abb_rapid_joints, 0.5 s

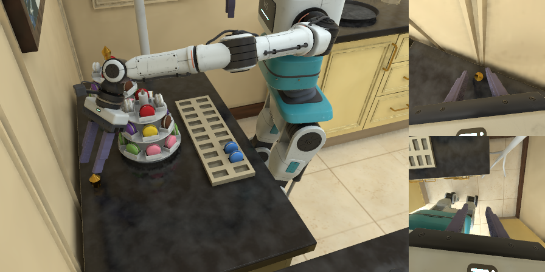R joints 134 52 -88 134 -45 97 -95, 240 -179 249, 0 0 -100, 0 -100 0, 50. L joints 100 32 -119 46 -96 62 61, 713 461 87, 38 37 -85, 68 -73 -1, 50. Torso joints 391. Base. Camera 472 1120 707, -7 -76 -64, -99 10 -1
T_ROB_R: MoveAbsJ [133.7,52.2,-88.2,133.8,-45.4,96.6,-95.2], vmax, fine, tool0;
T_ROB_R: g_MoveTo 50.0;
T_ROB_L: MoveAbsJ [100.0,32.5,-118.9,45.6,-95.8,62.2,61.3], vmax, fine, tool0;
T_ROB_L: g_MoveTo 50.0;
Set_torso [391.3];
Set_base [0.0,0.0,0.0];

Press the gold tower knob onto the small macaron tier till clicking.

T_ROB_R: MoveAbsJ [133.7,52.2,-88.2,133.7,-45.4,96.6,-95.3], vmax, fine, tool0;
T_ROB_L: MoveAbsJ [98.1,32.5,-118.7,45.1,-96.0,59.9,61.1], vmax, fine, tool0;
